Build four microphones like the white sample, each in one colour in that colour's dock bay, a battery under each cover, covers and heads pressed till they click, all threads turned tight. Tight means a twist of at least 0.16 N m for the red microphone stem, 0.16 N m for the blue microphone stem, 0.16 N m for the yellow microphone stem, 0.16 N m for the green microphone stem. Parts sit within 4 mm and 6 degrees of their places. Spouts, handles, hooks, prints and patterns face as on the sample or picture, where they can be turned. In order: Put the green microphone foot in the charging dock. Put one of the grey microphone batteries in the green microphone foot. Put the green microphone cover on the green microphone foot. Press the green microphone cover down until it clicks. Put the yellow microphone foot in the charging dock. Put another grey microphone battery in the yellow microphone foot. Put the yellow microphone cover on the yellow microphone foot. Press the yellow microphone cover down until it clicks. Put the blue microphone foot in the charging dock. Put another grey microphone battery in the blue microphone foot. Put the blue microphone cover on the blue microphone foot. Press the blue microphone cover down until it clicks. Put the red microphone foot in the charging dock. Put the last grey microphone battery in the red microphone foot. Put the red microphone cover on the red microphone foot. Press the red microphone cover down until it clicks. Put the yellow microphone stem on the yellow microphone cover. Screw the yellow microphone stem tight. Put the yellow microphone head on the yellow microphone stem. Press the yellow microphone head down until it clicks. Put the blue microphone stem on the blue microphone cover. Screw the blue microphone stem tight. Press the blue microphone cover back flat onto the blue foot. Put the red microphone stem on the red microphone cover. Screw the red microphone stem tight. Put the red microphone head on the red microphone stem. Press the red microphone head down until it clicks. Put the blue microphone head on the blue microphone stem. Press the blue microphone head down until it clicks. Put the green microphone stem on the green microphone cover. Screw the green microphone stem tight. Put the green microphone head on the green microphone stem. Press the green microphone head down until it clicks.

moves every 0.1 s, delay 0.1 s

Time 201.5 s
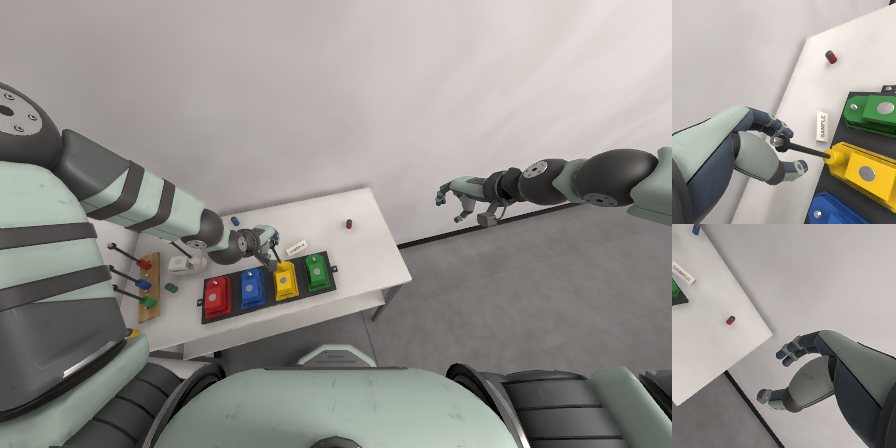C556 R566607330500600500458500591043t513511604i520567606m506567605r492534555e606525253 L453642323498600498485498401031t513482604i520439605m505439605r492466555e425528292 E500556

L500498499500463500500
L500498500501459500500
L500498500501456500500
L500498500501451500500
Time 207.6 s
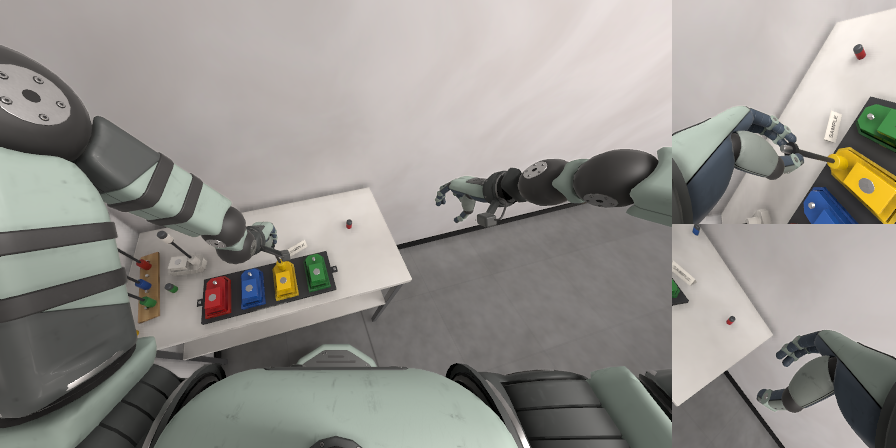C556 R566607330499600500458500591043t513511604i520567606m506567605r492534555e606525252 L454638323499600499496499400014t513474604i520448605m505447605r492464548e431524290 E500556

L499499499500542500500e463507488
L500499499500545500500
L500499500500551500500
L500499500501556500500
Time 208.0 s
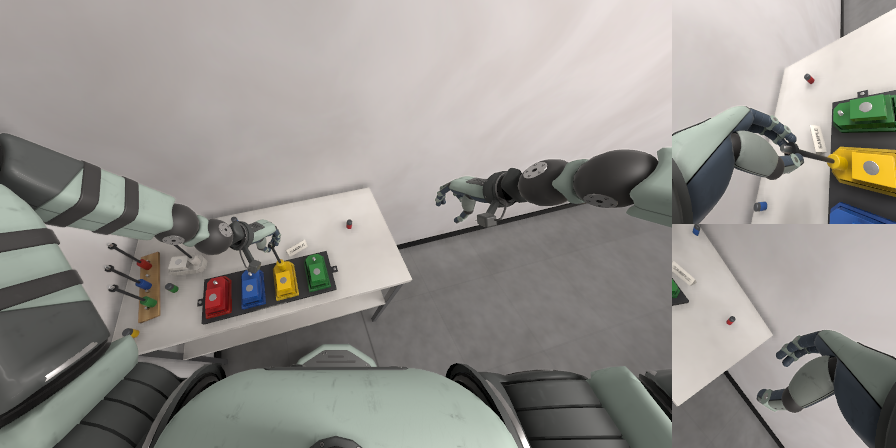C556 R566607330499600500458500591043t513511604i520567606m506567605r492534555e606525253 L455639324499600499442499418014t513474604i520448605m505447605r492464548e413528286 E500556

L500499499501560500500
L500499499500561500500
L500499499500561500500
L500499498500560500500
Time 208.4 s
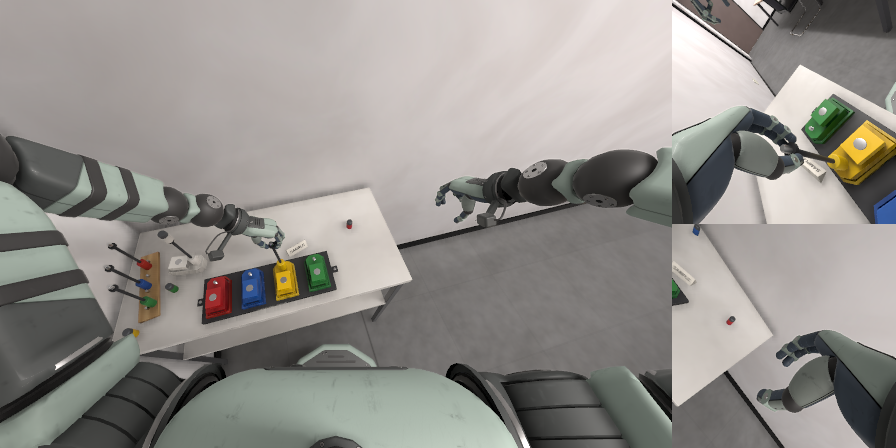C556 R566607330500600500458500591043t513511604i520567606m506567605r492534555e607525253 L455639324500600500401500486014t513474604i520448605m505447605r492464548e413532289 E500556

L500499498499560500500
L500499498499560500500
L500499497500559500500
L501498497500559500500
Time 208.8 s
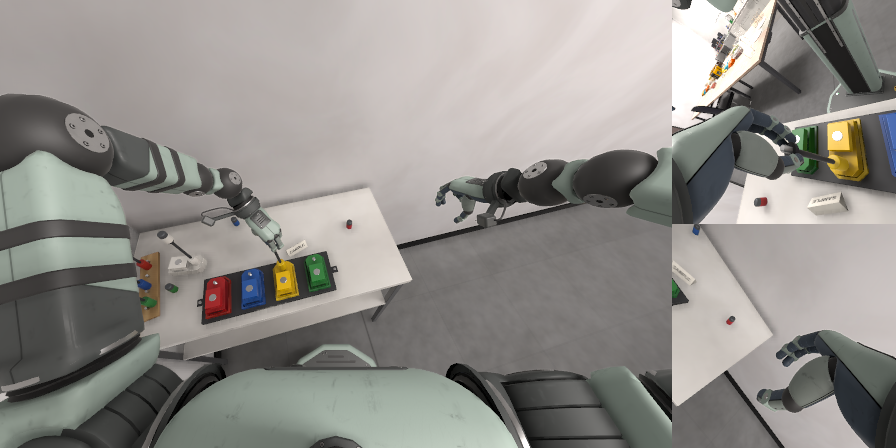C556 R566607330500600500458500591043t513511604i520567606m506567605r492534555e606525252 L454639324501600500425500566014t513474604i520448605m505447605r492464548e429537299 E500556

L501498497500559500500
L500499498500559500500
L500499498500550500500
L500499499500538500500e549505490
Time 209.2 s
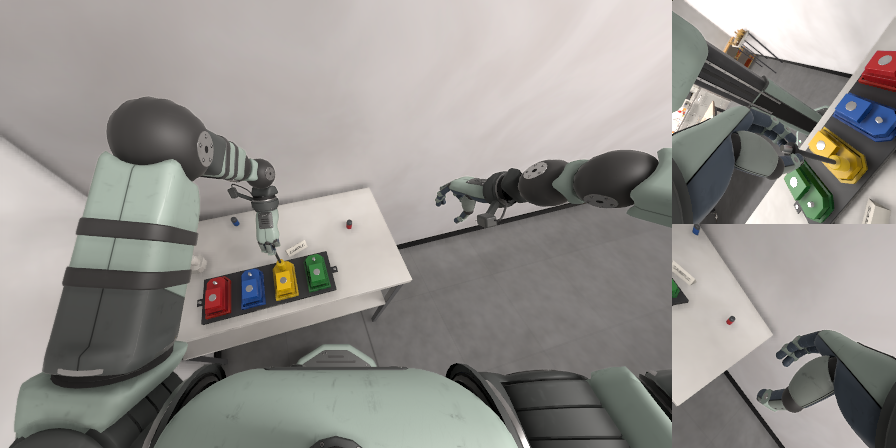C556 R566607330500600500458500591043t513511604i520567606m506567605r492534555e606525252 L454639324501600500499500600014t513474604i520448605m505447605r492464548e455540301 E500556

L499499499500522500500
hold
hold
L498500499500500500500
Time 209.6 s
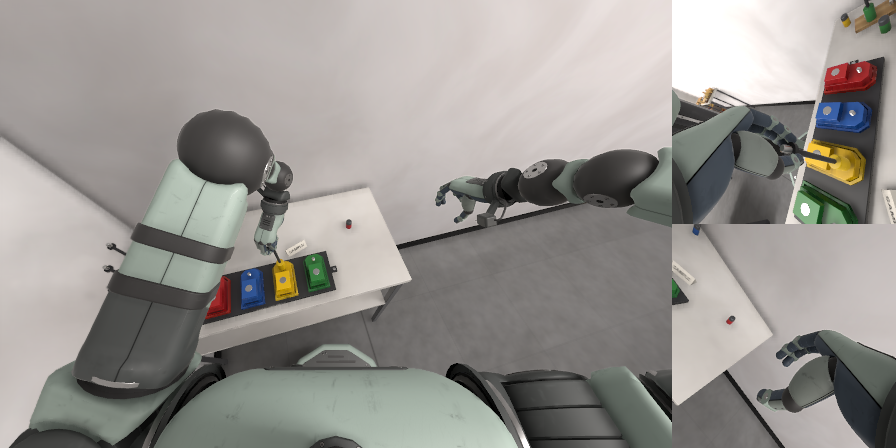C556 R566607330499600500458500591043t513511604i520567606m506567605r492534555e605525252 L453638324501600499535500594014t513474604i520448605m505447605r492464548e469541299 E500556

hold
Lt498495499i500501500
L500499498500496500500t499498499m500502499
L500499498500490500500t500501500i500499500m500499500
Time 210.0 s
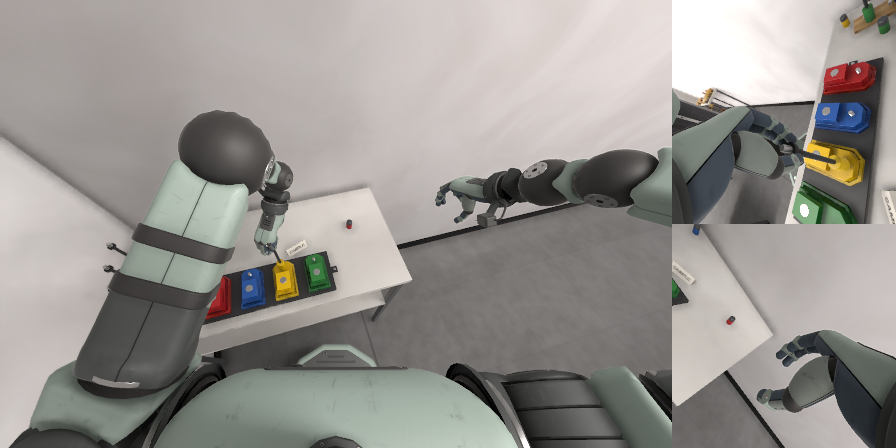C556 R566607330499600500458500591043t513511604i520567606m506567605r492534555e606525252 L454639324501600499535500594014t513474604i520448605m505447605r492464548e469541298 E500556

L499500498500481500500
L498500499500472500500m500499500
L498501499500459500500t500501500i500499500m500498500
L498501499501448500500t500502500i500497500m500497500
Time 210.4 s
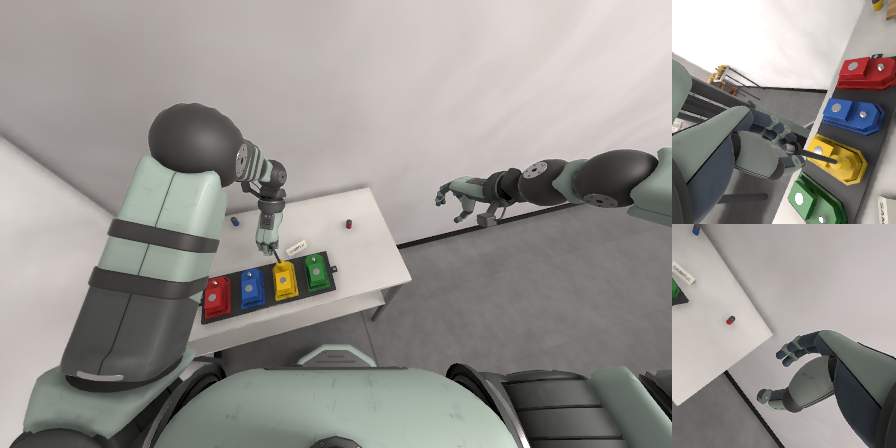C556 R566607330499600500458500591043t513511604i520567606m506567605r492534555e606525252 L454639324501600499511501599017t513476605i520447605m505446605r492464548e459540301 E500556

L498501498501442500500t500506500i500493500m500494500r500501502
L498500499500441500500t500506500i500494500r500501504
L499500499500441499500t500504500r500501505e437496483
L499500499500441499500r500501504
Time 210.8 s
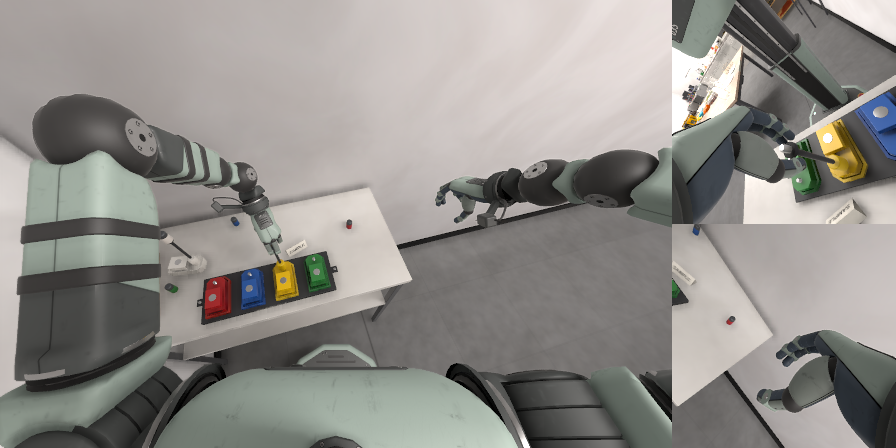C556 R566607330499600500458500591043t513511604i520567606m506567605r492534555e606525252 L454639324500600500437500578027t512480605i520441605m505441605r492465550e433538300 E500556

L499500498500441500500r500501503
L499500498500441500500
L500501499500441500500r500500502
L500501499500441500500r500500501
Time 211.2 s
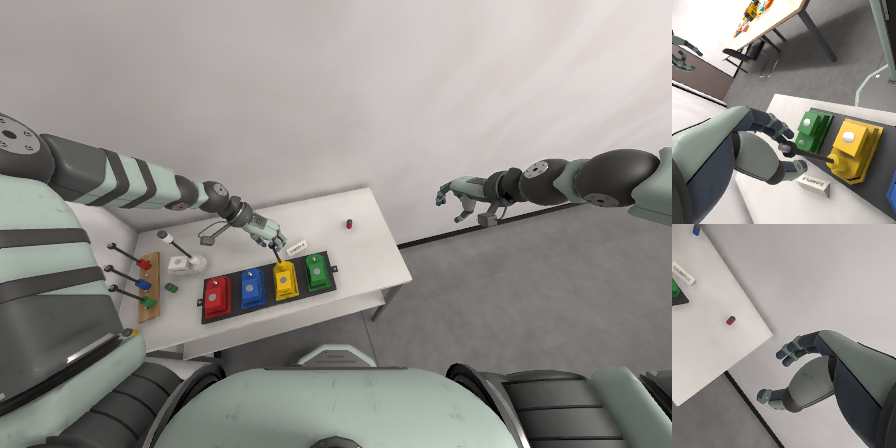C556 R566606330500600500458500591043t513511604i520567606m506567605r492534555e606525252 L455639324500600500400500505029t512482605i520440605m505440605r492466554e413535291 E500556

L500501499500441500500
L499500499500442501500
L499500500501447501500
L500500500501454500500e520494510
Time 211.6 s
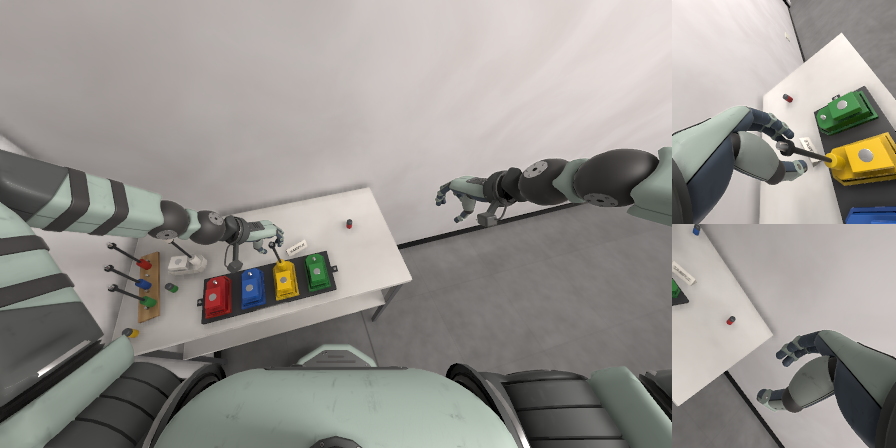C556 R566606330500600500458500591043t513511604i520567606m506567605r492534555e606525253 L454640323500600499429499429030t512482605i520440605m505440605r492466555e408531285 E500556

L500501500501459500500e522500514
L500500500501462500500e538496518
L500500500501464500500
L500500499500465500500
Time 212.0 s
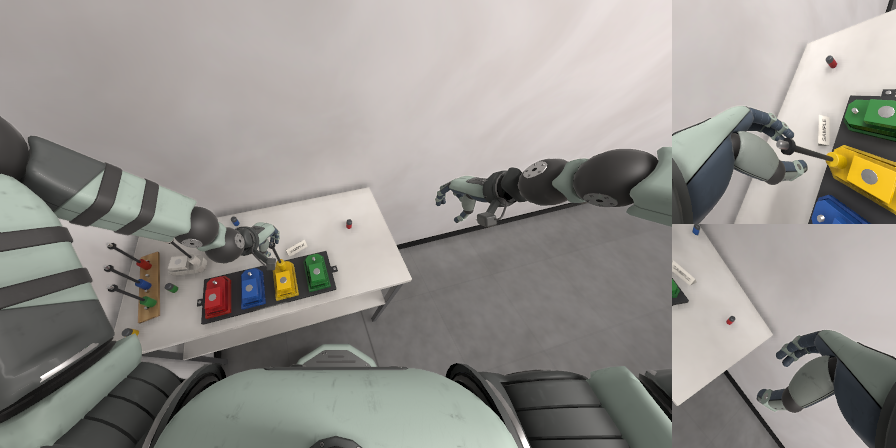C556 R566607330500600500458500591043t513511604i520567606m506567605r492534555e606525253 L454640323499600499482499402030t512482605i520440605m505440605r492466555e418529290 E500556

L500500499500463500500
L500500499500460500500
L499500499501458500500
L498500500501453500500
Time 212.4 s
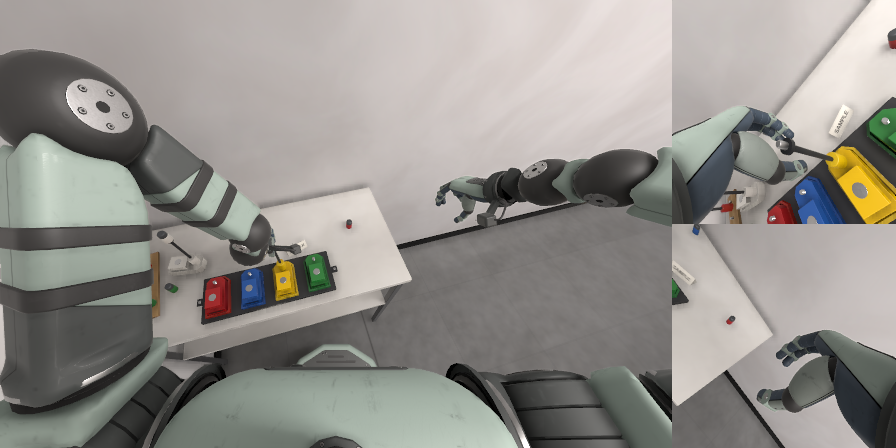C556 R566607330499600500458500591043t513511604i520567606m506567605r492534555e606525253 L453641323499600498533499406030t512482605i520440605m505440605r492466555e446527295 E500556

L498501500500446500500
L499501499500441500500
L499501499500440500500
L499501498500441500500
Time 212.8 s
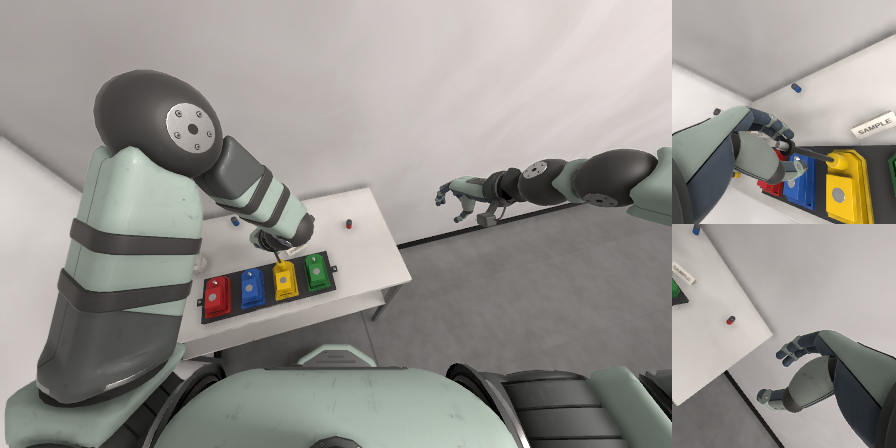C556 R566607330500600500458500591043t513511604i520567606m506567605r492534555e606525253 L453641324499600499588500452030t512482605i520440605m505440605r492466555e460532296 E500556

L499501498500441500500
L499501498500441500500
L498501498500440500500
L498501499500441500500
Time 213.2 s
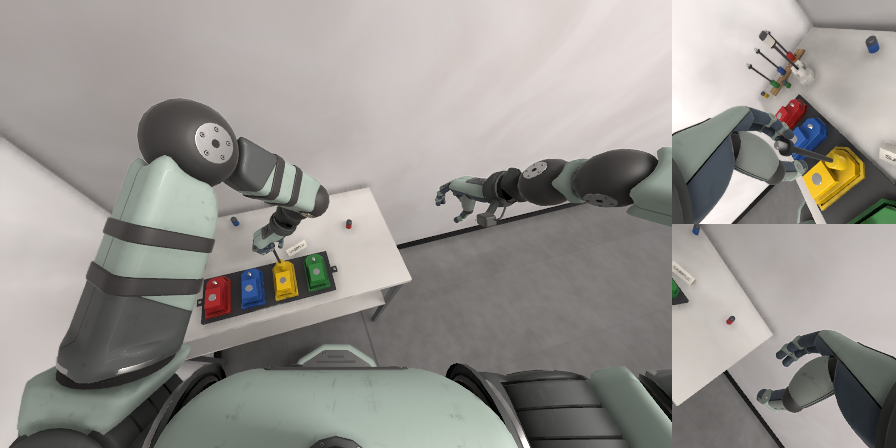C556 R566607330499600500458500591043t513511604i520567606m506567605r492534555e606525252 L453641324500600500594500535030t512482605i520440605m505440605r492466555e459540301 E500556

L499501499499441500500
L499501498500441500500
L499501498500441500500e452516505
L498501498500442500500
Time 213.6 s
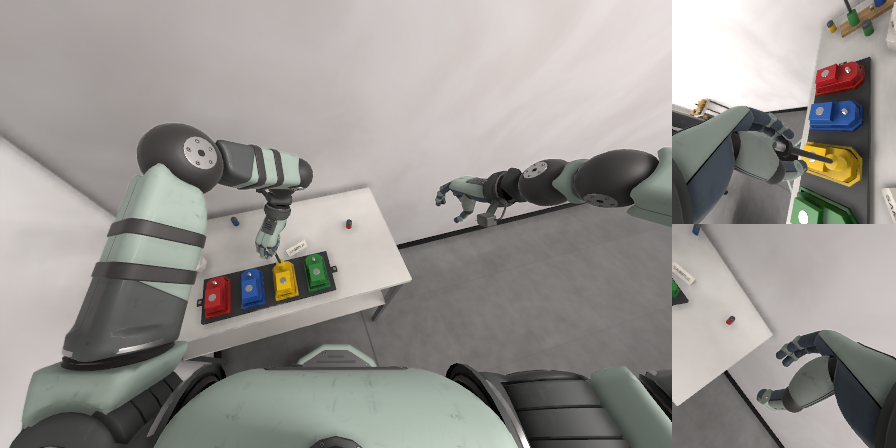C556 R566607330499600500458500591043t513511604i520567606m506567605r492534555e606525252 L453642324499600500536501593030t512482605i520440605m505440605r492466555e446550307 E500556

L498501498500442500500
L498500499500453500500
L498499499500470499500
L501500499500481500500e473520493
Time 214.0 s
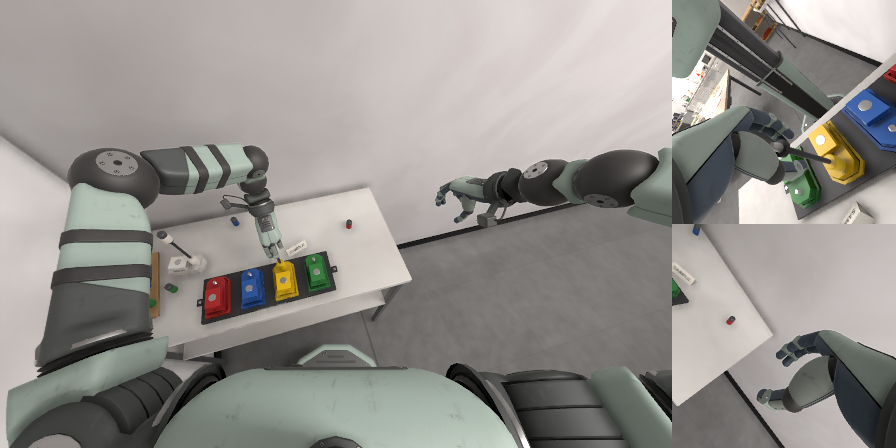C556 R566607330499600500458500591043t513511604i520567606m506567605r492534555e606525252 L454642324500600500459500591030t512482605i520440605m505440605r492466555e420558304 E500556

L503500498500484500500e476536494
L500500498500488500500e482535494
hold
hold
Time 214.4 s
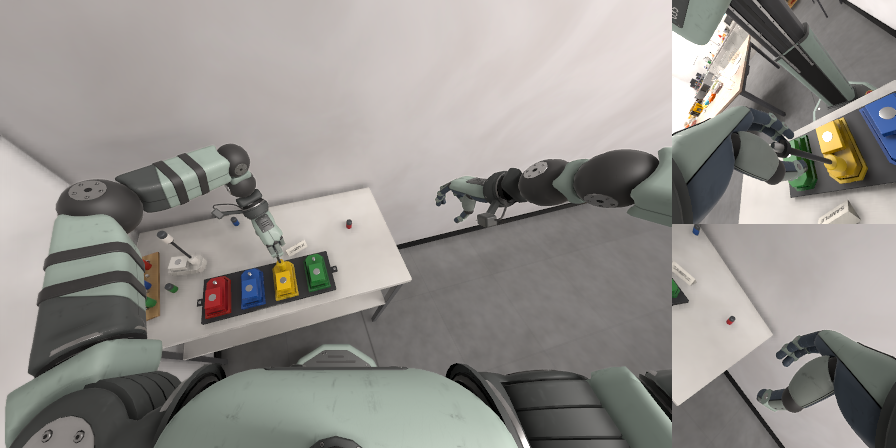C556 R566606330499600500458500591043t513511604i520567606m506567605r492534555e606525252 L454642324500600500439500579030t512482605i520440605m505440605r492466555e409569301 E500556

hold
hold
hold
hold
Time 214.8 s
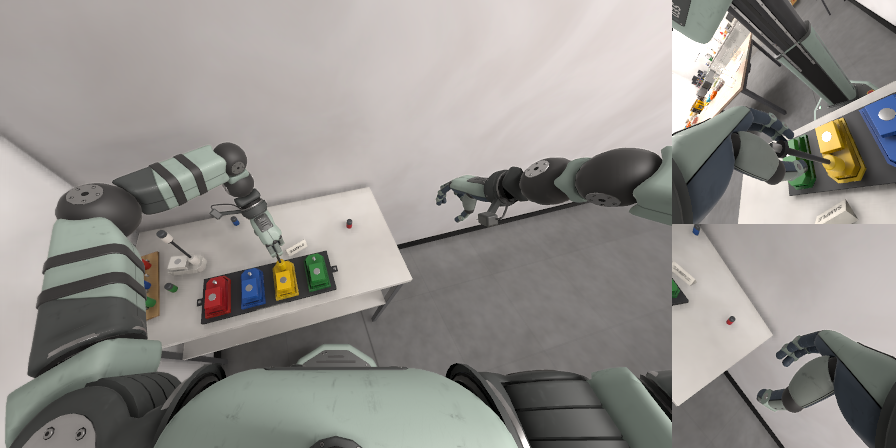C556 R566606330500600500458500591043t513511604i520567606m506567605r492534555e606525252 L454642324500600501438500579030t512482605i520440605m505440605r492466555e409570301 E500556

L501500500
hold
hold
Lt500499500i500499500
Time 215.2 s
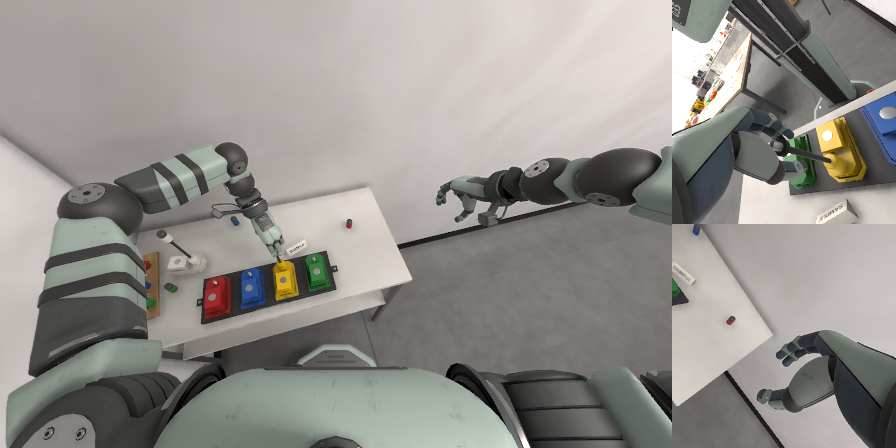C556 R566606330500600500458500591043t513511604i520567606m506567605r492534555e606525252 L454642325500600501438500579030t512482605i520440605m505440605r492466555e410569301 E500556

Lt500495500i500503500m500504500
L499499499t500494500i500504500m500505500
Lm500505500
Lt500495500i500504500m500505500
Lt500496500i500504500m500505500
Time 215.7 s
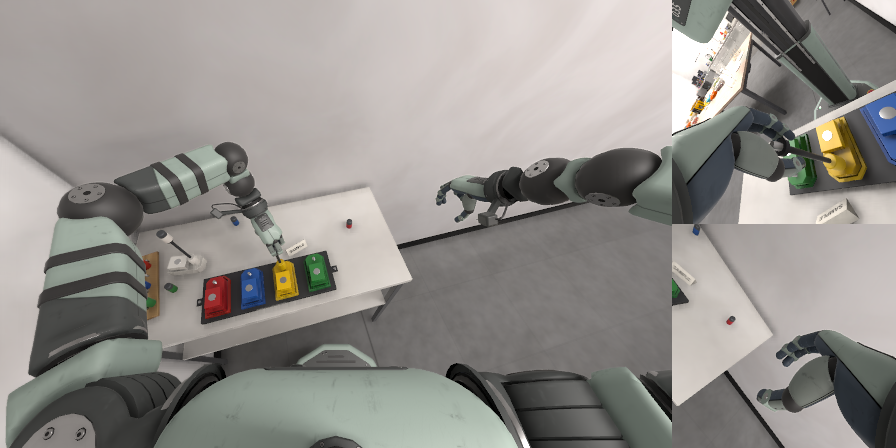C556 R566606330500600500458500591043t513511604i520567606m506567605r492534555e606525252 L454642325500600501438500579021t512477605i520443605m505444605r492466555e410569301 E500556

Lt500495500i500504500m500505500
Lt500495500i500504500m500505500
Lt500495500i500504500m500505500
Lt500495500i500504500m500505500
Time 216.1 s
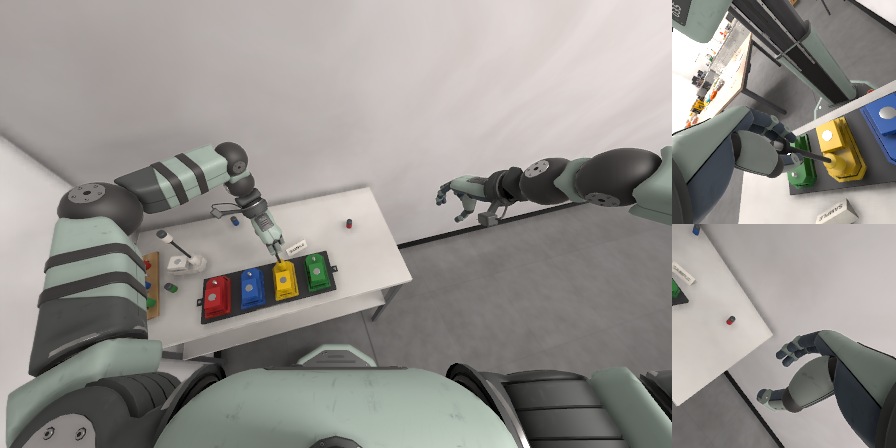C556 R566606330500600500458500591043t513511604i520567606m506567605r492534555e606525252 L454642325500600501438500579011t513472605i520448605m505450605r492466555e410569301 E500556

Lt500495500i500504500m500505500
Lt500500499i500505500m500505500
Lt500500499i500505500m500501499
Li500505500m500500499
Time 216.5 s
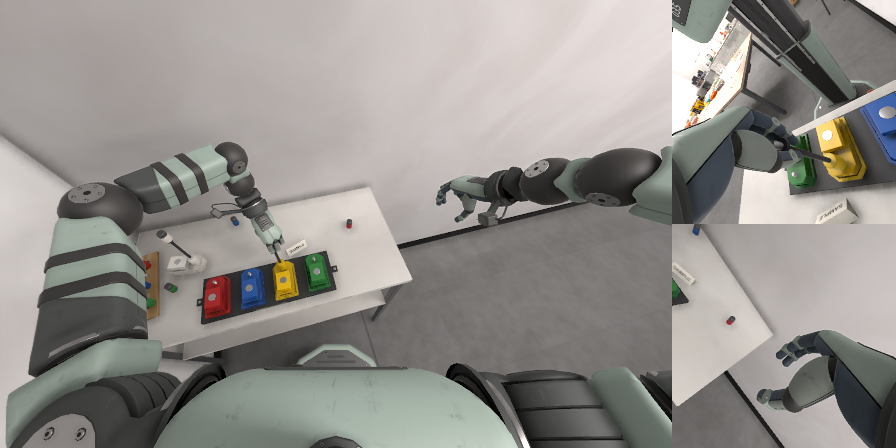C556 R566606330500600500458500591043t513511604i520567606m506567605r492534555e606525252 L454642325500600501438500579003t513469605i520452605m505454606r492466555e410569301 E500556

Lt500497500i500501500m500503499
Lt500492498i499501499m500505498r500500499
Lr500500497
L500500498500508500500i499502499m499504499
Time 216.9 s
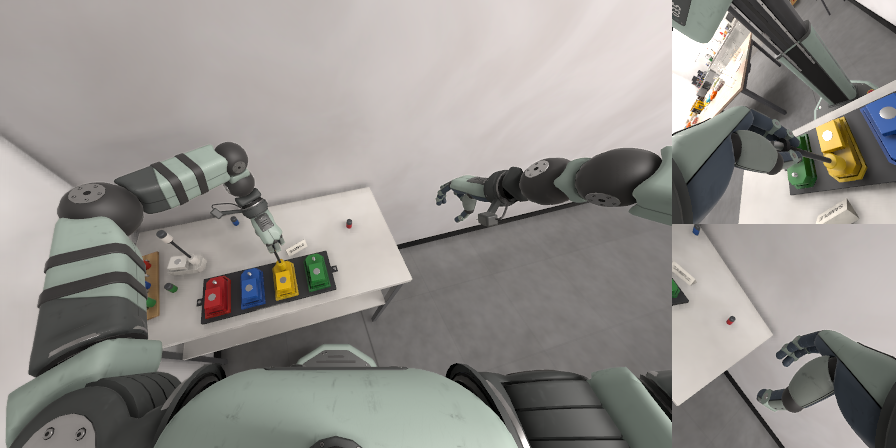C556 R566606330500600500458500591043t513511604i520567606m506567605r492534555e606525252 L454642325500600501438500579002t513469605i520455605m506456606r492466555e410569301 E500556

L500500498500521500500e531482514
L501500498500534500500t500494498r500500498e551473519
L502500499501545500500t500493498e567465517
L502500499501552500500t500494498r500499498e574461509
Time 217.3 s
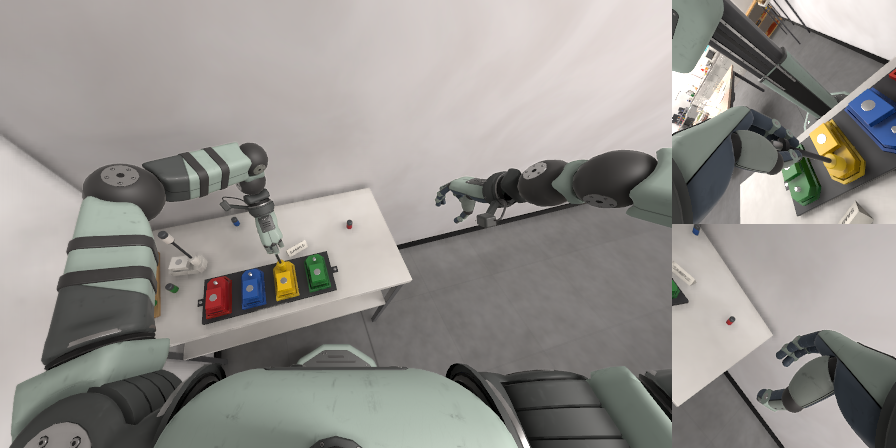C556 R566607330500600500458500591043t513511604i520567606m506567605r492534555e607525252 L454643324501600500469500595000t514469604i520455605m505457606r492466552e421564305 E500556

L500499499501556501500t499493498m500503498e576465501
L498499498500558501500i499504498
L498499498500560500500r500499498
L498499498500560500500t498494498i499504499
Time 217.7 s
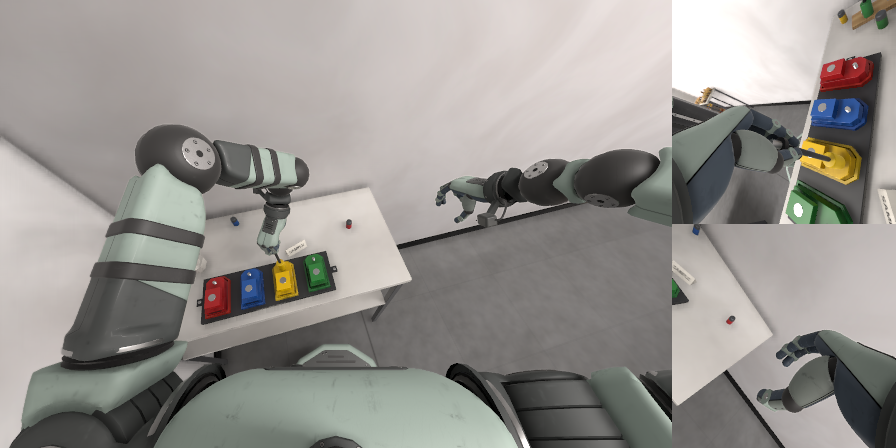C556 R566607330499600500458500591043t513511604i520567606m506567605r492534555e606525252 L454643324500600499546501589000t515467604i520454605m505459604r492465550e448550306 E500556

L499499498500560500500t498495498i499503499
L499499498500559500500t497497499m500501500
L499499499500559500500r500500501
L499499499500560500500
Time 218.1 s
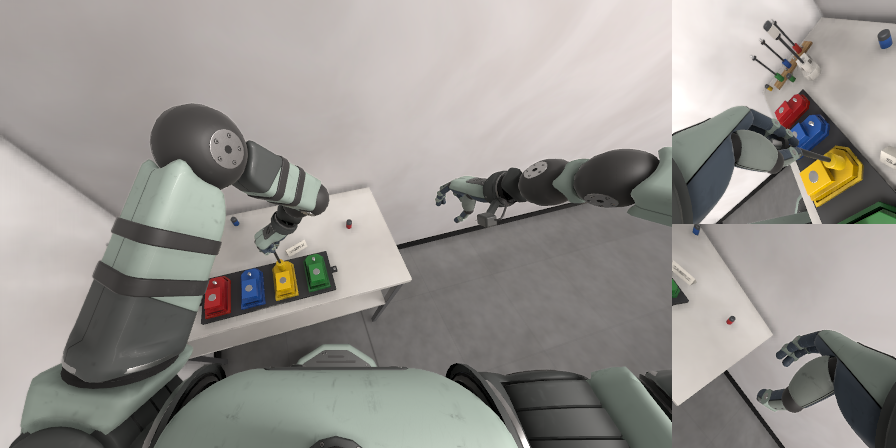C556 R566606330499600500458500591043t513511604i520567606m506567605r492534555e606525252 L453643324499600499597501523000t516467604i520454605m505459605r492465549e461541301 E500556

L500499499500560499500t497496499
L499499499500559499500e490485494
L499499499501559499500e474490500
L499499499501558499500
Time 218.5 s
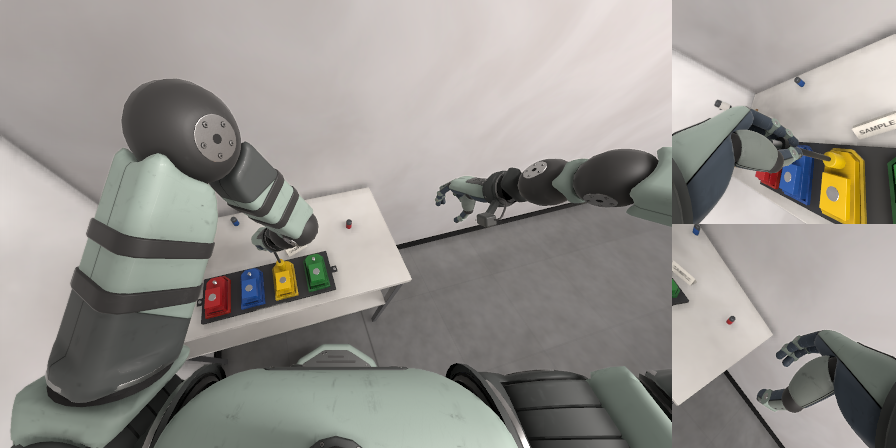C556 R566607330499600500458500591043t513511604i520567606m506567605r492534555e605525253 L453643324499600498581500441000t515467604i520453605m505459605r492465550e463533296 E500556

L499499500501551500500t497495498
L500499500501546500500t497496498e470489497
L500499500500541500500i500503499m500500499e465489495
L500499500500537500500
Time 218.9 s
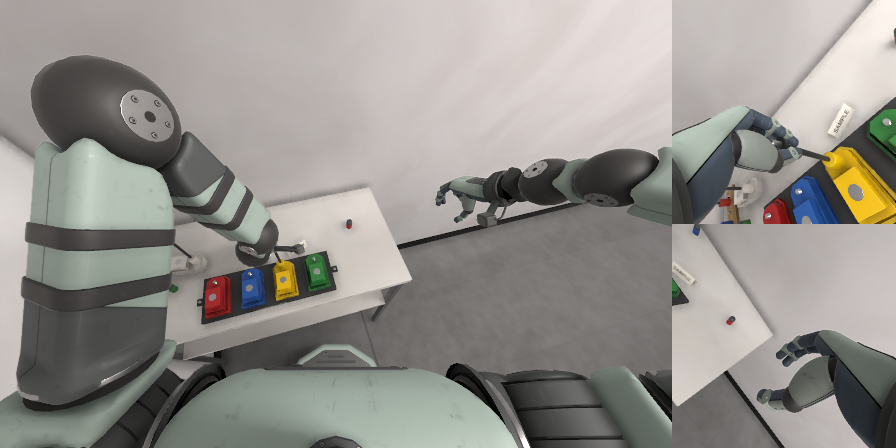C556 R566606330500600500458500591043t513511604i520567606m506567605r492534555e606525253 L454643324499600499523499403000t515467604i520453605m505459605r492465550e451529295 E500556

L499499499500535499500
L498499499500535499500t496496499
L498499499500537500500t498495499i499504499m500501500
L500499500501540500500
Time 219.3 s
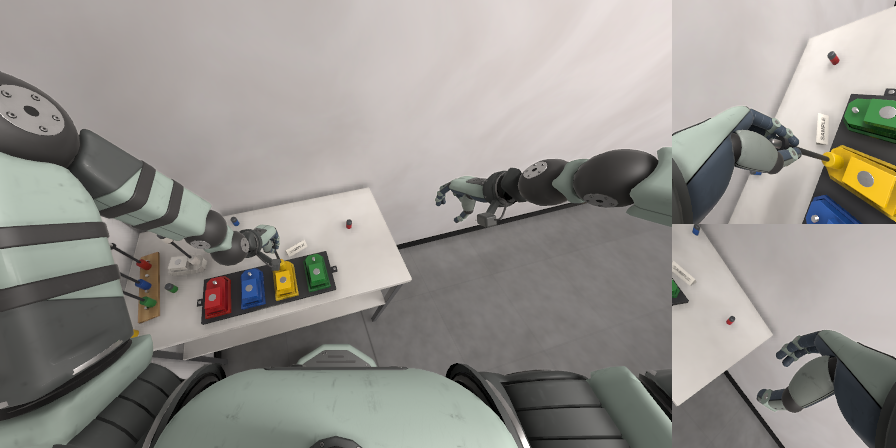C556 R566607330499600500458500591043t513511604i520567606m506567605r492534555e606525253 L454643324500600499474499403000t514466604i520453605m505460604r492465550e427528293 E500556

L501499500501543500500r500500499
L501499500500549500500t499494498
L501499499500556500500
L501499499500560500500i499505498r500500499
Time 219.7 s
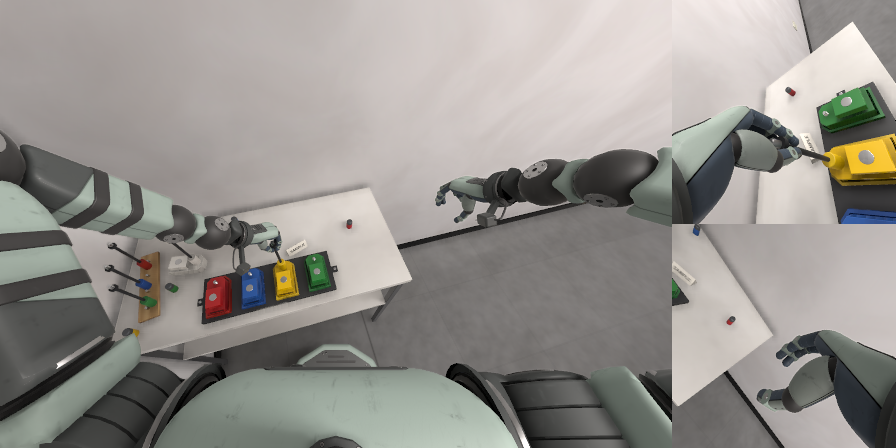C556 R566607331500600500458500591043t513511604i520567606m506567605r492534555e606525253 L455643324499600500421499438000t515466604i520453606m505460604r492465549e412533289 E500556

L500499499500561500500
L500499498500561500500t499497499i499504499m501500500
L501499498500560500500t499496499r500500501
L501499497499560500500t499497499
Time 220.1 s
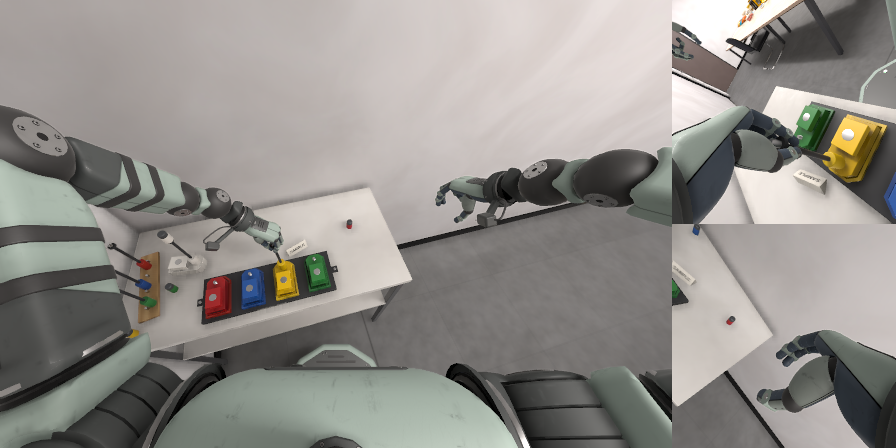C556 R566607330500600500458500591043t513511604i520567606m506567605r492534555e606525252 L455643324500600501402500519000t515466604i521453606m505460604r492465548e417536294 E500556

L501500497499560500500
L500500497499560500500t498496498
L500500497500560500500t498495498i498505498m500499500
L500499497500560500500t498494498
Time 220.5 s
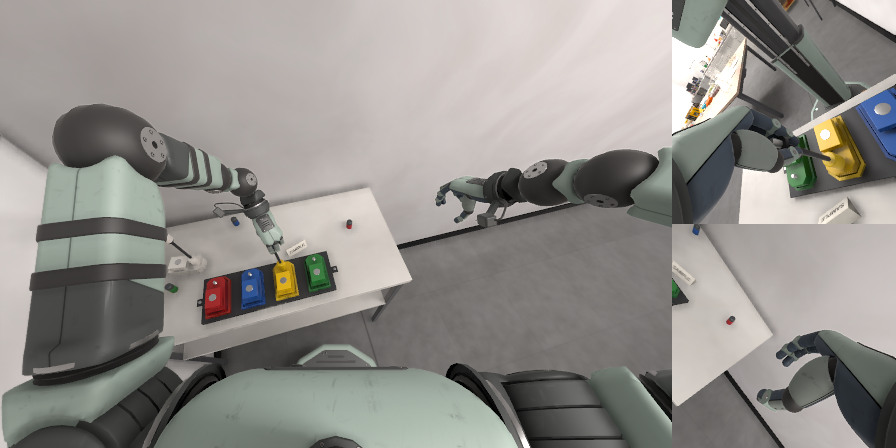C556 R566607330500600500458500591043t513511604i520567606m506567605r492534555e606525252 L455643324501600500450500587000t516467604i521453606m505461604r492465549e436541302 E500556

L500499498500558500500
L500499498499549500500t497496499i499505498m500496502
L500499498500537500500t496497499
L499499498500520500500
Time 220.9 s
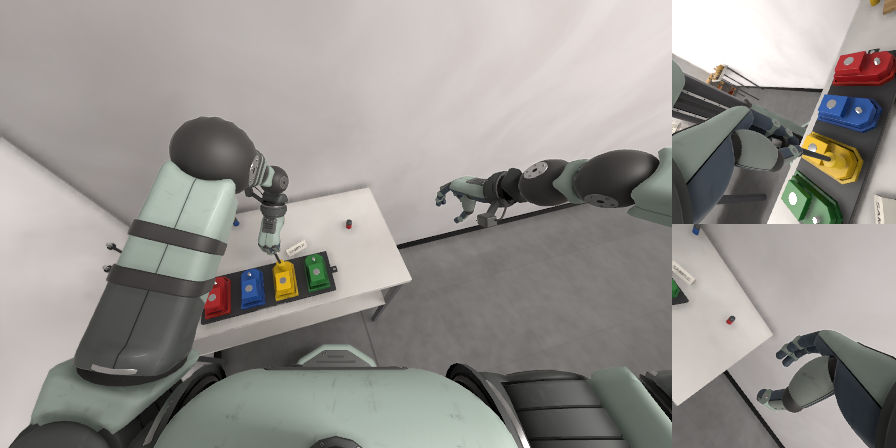C556 R566607330499600500458500591043t513511604i520567606m506567605r492534555e606525252 L454643324501600499523501597000t517466604i520453606m505461603r492465549e463545302 E500556

Lt495497499
hold
hold
Lm500498501
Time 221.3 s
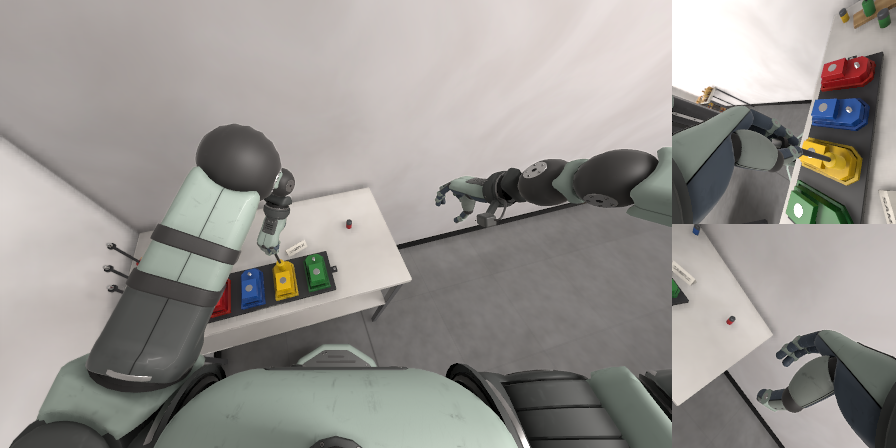C556 R566607330500600500458500591043t513511604i520567606m506567605r492534555e606525252 L454643324501600499534500594000t516466604i520453606m505461604r492465549e471546300 E500556

Lt496495498
hold
L498500498t496496498r500500499
Lt496497499r499500500
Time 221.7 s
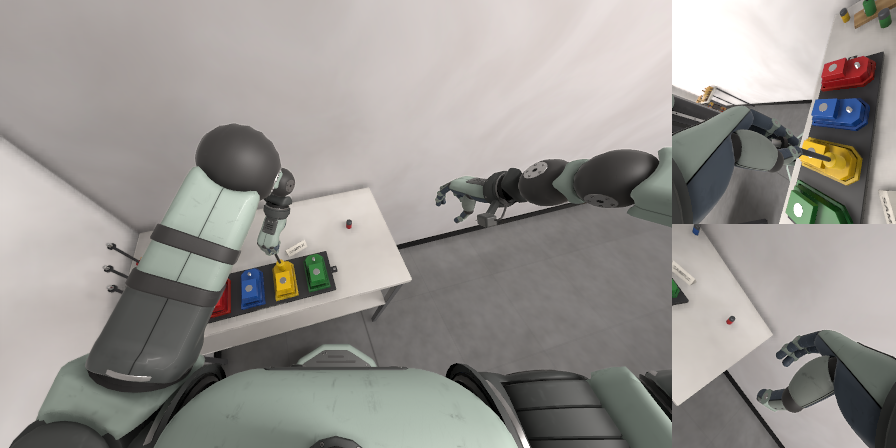C556 R566607330499600500458500591043t513511604i520567606m506567605r492534555e606525252 L454643324500600499534500594000t516465604i520453606m505461604r492465549e470546300 E500556

Li499504499
Lm501497502r500500501
hold
L499499498500498500500t498498499i500502499m500499501
L499499498500494500500t500499500i500500499m500500499r500500499
L498500498500486500500t500501500m500499500
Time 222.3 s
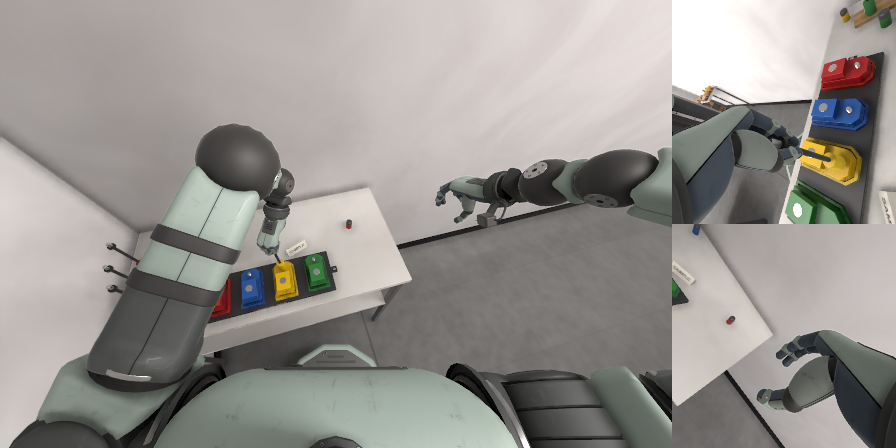C556 R566607330499600500458500591043t513511604i520567606m506567605r492534555e606525252 L454643324500600499533501594000t516466604i520453606m505461604r491465550e470546300 E500556

L498500499501477500500i500499500
L498500499501466499500t499501499i500499500m500498500
L498499498500455499500t499501499i500498500m500497500e437494506
L498499498500448500500t499505500i500495500m500493501r500500501
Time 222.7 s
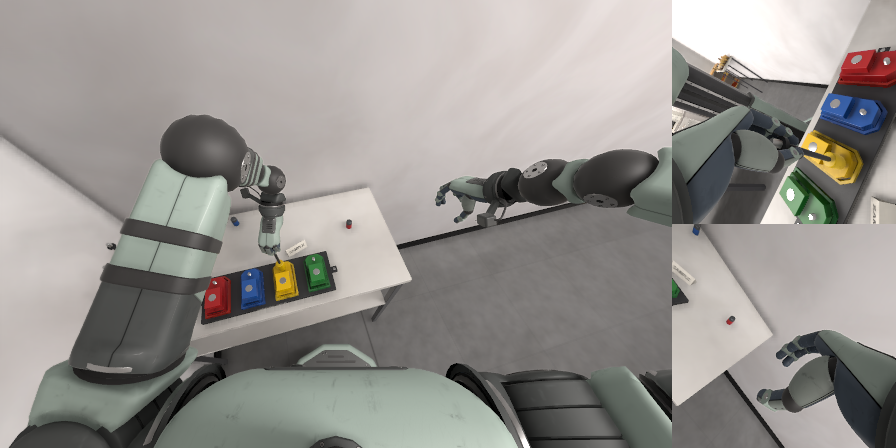C556 R566607330499600500458500591043t513511604i520567606m506567605r492534555e606525252 L454644324500600500502500600000t516468604i520452605m505460603r491465549e458544303 E500556

L499499498500445500500t498510500i499492500m500484501r500501503
L499499497500444500500t497513500i500490500m500479501r500501504
L500499498500444500500t498513500i500489500m500482501r500501504
L500499499500445500500t498512500i500489500m500487501r500501504
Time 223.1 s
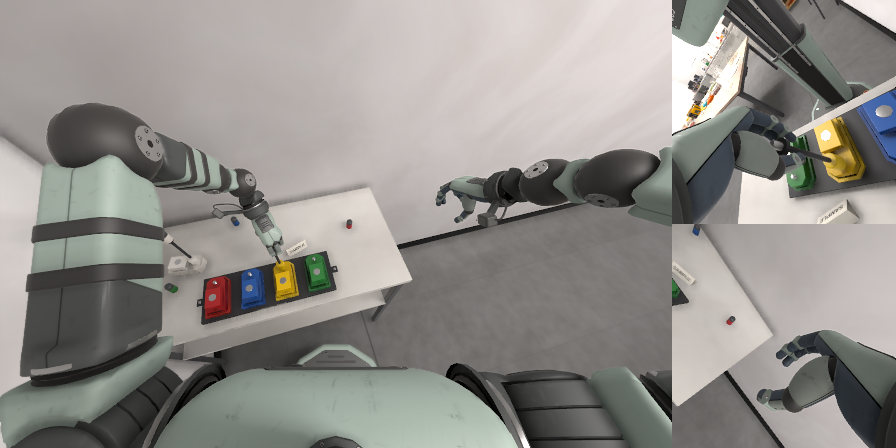C556 R566606330499600500458500591043t513511604i520567606m506567605r492534555e606525252 L454643324500600500432500573019t515477604i520445605m505447604r491465551e432541301 E500556

L500500499500444500500t499507500
L500499499501444500500
L500499499501445500500e470492479
L500499499500450500500
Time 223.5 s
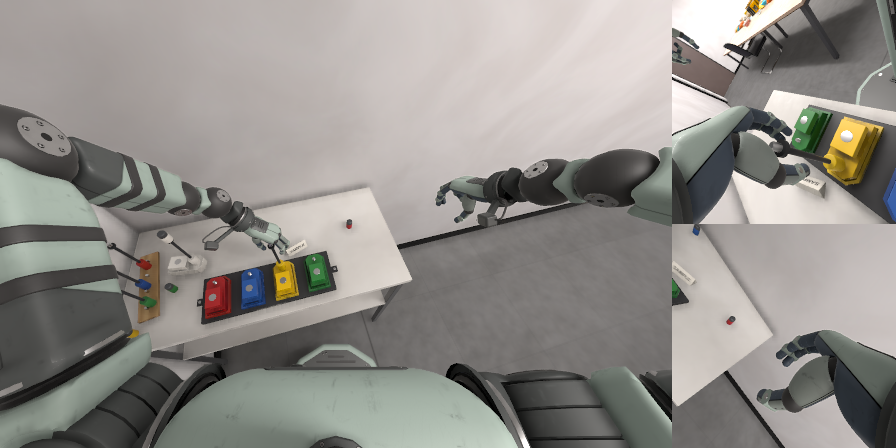C556 R566606330500600500458500591043t513511604i520567606m506567605r492534555e606525252 L455643324500600500400500502041t513487604i520434605m505434605r491466555e416536293 E500556

L500500499500459500500
L496501502500469500500
L492502507500475500500
L487505510498477498500
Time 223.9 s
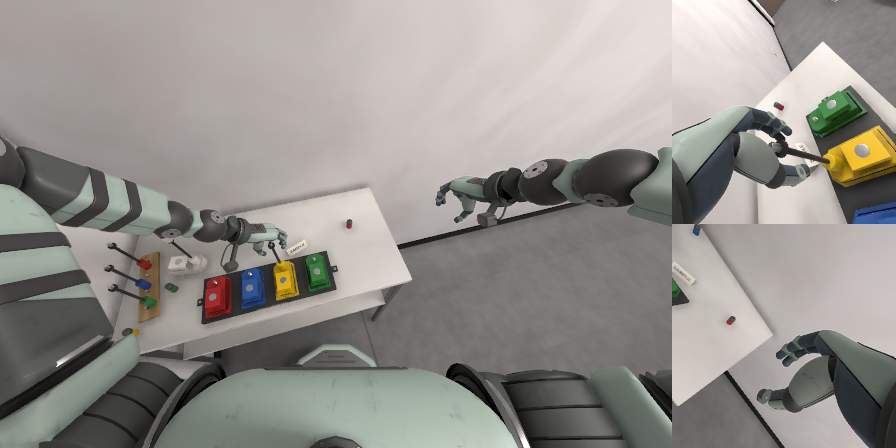C556 R566606330500600500458500591043t513511604i520567606m506567605r492534555e606525253 L454643324500600499416499445042t513488604i520434605m505434605r491466555e410534289 E500556

L485508508495476494500
L483510505493474491500
L484511501493474490500
L487512498494474489500
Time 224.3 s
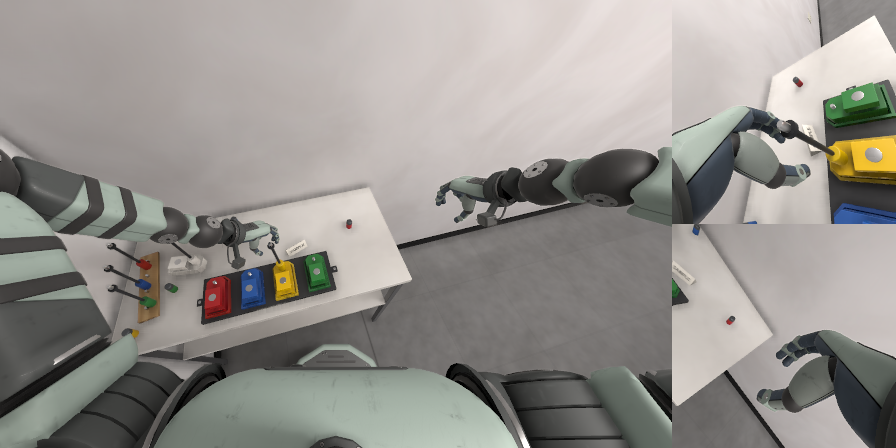C556 R566606330500600500458500591043t513511604i520567606m506567605r492534555e606525252 L449646327508599493441500420042t513488604i520434605m505434605r491466555e405537287 E500556

L489513495496474488500
L492515492497473488500
L495516490497473488500
L498516489498474487500
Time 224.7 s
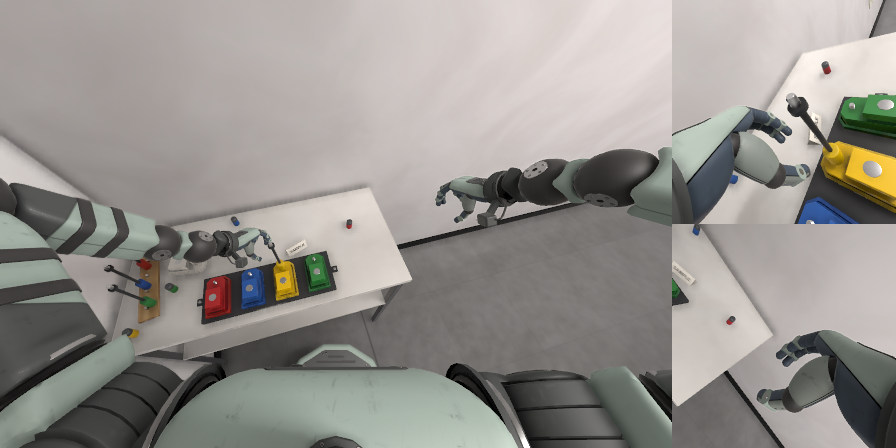C556 R566606330500600500458500591043t513511604i520567606m506567605r492534555e606525252 L445652326527596493475500403042t513488604i520434605m505434605r491466555e397545285 E500556

L501517489500474487500
L505520490501476489500
L510524493502480491500
L514526498502487494500
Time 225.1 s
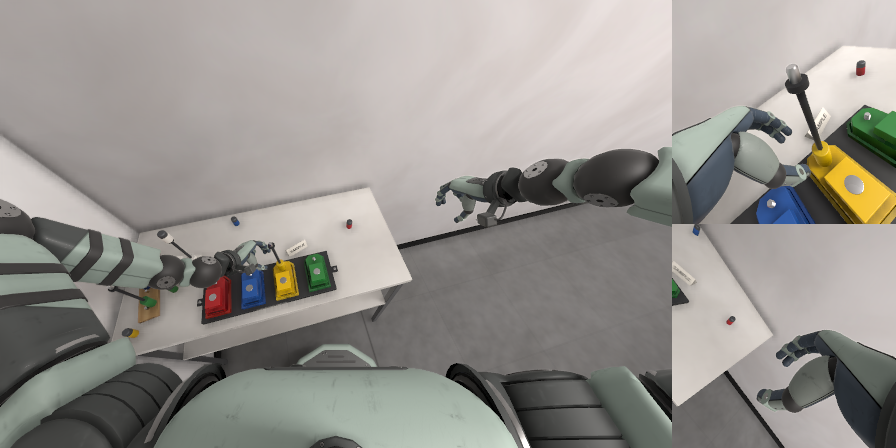C556 R566606330500600500458500591043t513511604i520567606m506567605r492534555e606525253 L446659323544589505512500401042t513488604i520434605m505434605r491466555e391558284 E500556

L518527502501494497500
L517520503
L510509501
hold
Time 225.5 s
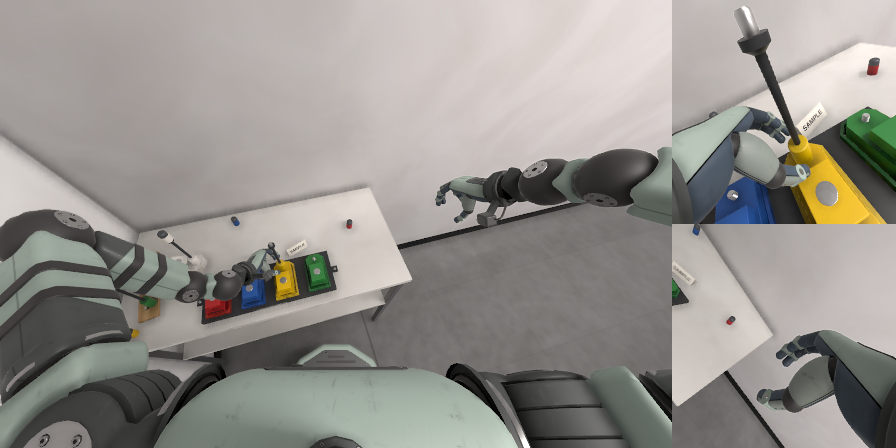C556 R566606330500600500458500591043t513511604i520567606m506567605r492534555e606525253 L453669323548587512524500403042t513488604i520434605m505434605r491466555e395572290 E500556

L499499498
hold
hold
L500500500
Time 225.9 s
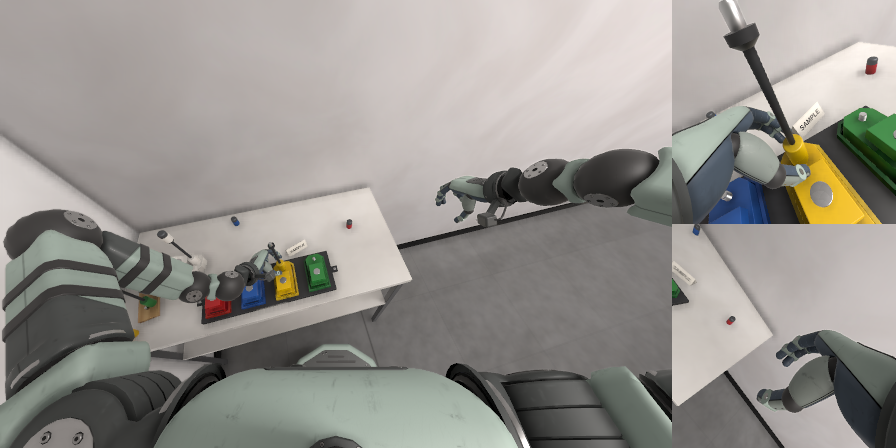C556 R566606330500600500458500591043t513511604i520567606m506567605r492534555e606525253 L453669323549587512524500403042t513488604i520434605m505434605r491466555e396573291 E500556

L500500501
hold
L499499500
hold
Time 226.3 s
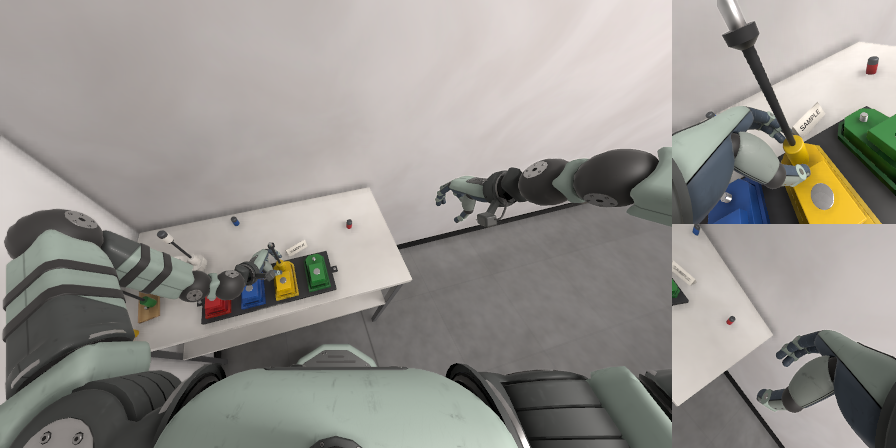C556 R566606330500600500458500591043t513511604i520567606m506567605r492534555e606525253 L453670324549587512524500403042t513488604i520434605m505434605r491466555e396573291 E500556

hold
L501500499500499500500t500498500i500502500m500501500
L503500500t500495500i500505500m500505500
hold
